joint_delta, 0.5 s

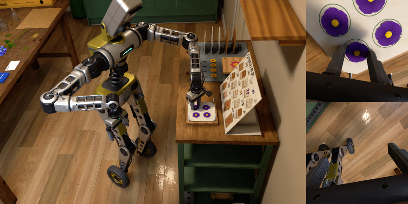R joints 92 89 -99 131 -94 85 -137, 300 -340 125, 0 0 -100, 0 -100 0, 110. L joints 80 25 -97 81 83 -78 43, 495 109 41, 0 0 -100, -24 -97 0, 40. Torso joints 459. Base. Camera 1127 -1038 1253, -48 57 -67, 81 58 -8

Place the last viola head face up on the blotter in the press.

L499502501499501502497513 B500500500
